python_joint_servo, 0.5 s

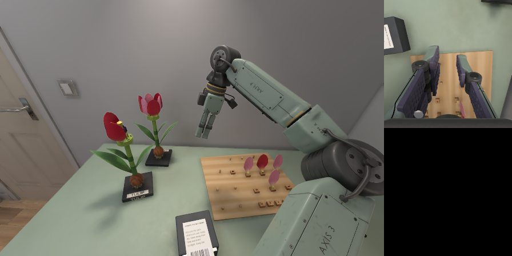R joints 43 108 -65 89 -58 106 133, 689 94 303, -10 23 -97, 96 28 -3, 24. Torso joints 618. Base. Head 14 31. Camera 243 22 590, 83 21 -52, 24 -97 0
arm.servo_j([0.742, 1.884, -1.130, 1.545, -1.013, 1.857, 2.319])
arm.gripper.move(0.024)
torso.move(0.618)
base.move(0.000, 0.000, 0.000)
head.move(0.244, 0.549)

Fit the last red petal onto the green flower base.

arm.servo_j([0.866, 1.839, -1.306, 1.375, -1.109, 1.840, 1.911])
head.move(0.242, 0.549)
